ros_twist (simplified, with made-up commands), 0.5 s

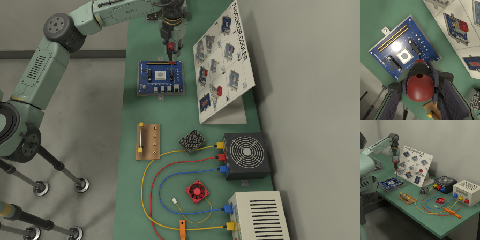R 694 371 991, 0 -1 -100, 79 -61 0, 31. Camera 668 -338 1745, 5 48 -87, 100 -4 3

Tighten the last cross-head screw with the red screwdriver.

twist: {linear: {x: -0.001, y: -0.001, z: 0.000}, angular: {x: 0.00, y: -0.01, z: -0.90}}
gripper: {position: 0.022}
